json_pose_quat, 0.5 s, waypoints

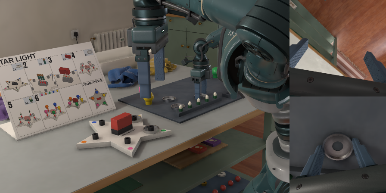R 282 -525 20, 0 0 -100, -27 -96 0, 55. L 268 318 329, 0 0 -100, 0 100 0, 110. Base. Camera 71 1070 562, 26 -91 -32, -96 -26 -5
{"right": {"position": [0.282, -0.525, 0.020], "rotation": [0.001, -0.990, 0.139, -0.002], "gripper": 0.055}, "left": {"position": [0.268, 0.318, 0.329], "rotation": [0.000, 0.000, 1.000, 0.000], "gripper": 0.110}, "base": [0.000, 0.000, 0.000]}

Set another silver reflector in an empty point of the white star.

{"right": {"position": [0.282, -0.525, 0.038], "rotation": [0.000, -0.990, 0.139, -0.003], "gripper": 0.044}}
